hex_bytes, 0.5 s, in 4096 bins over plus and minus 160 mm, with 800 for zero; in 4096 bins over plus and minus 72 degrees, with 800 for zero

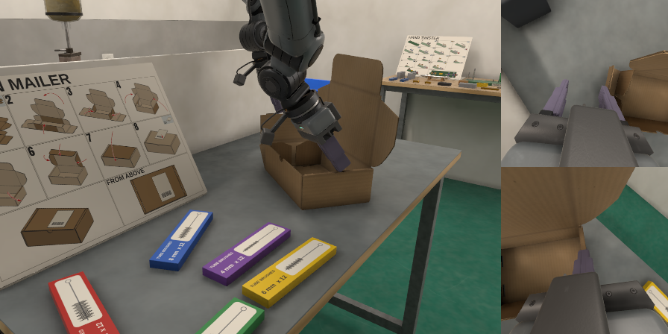R 179 258 745, 59 81 6, 25 -12 -96, 0. L 94 226 1077, 37 92 11, 27 0 -96, 59. Base. Camera 1099, 0 34 94, 100 -1 0

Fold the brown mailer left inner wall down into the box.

800800800800800800FF8875BBF7707FA9458015DF800800800
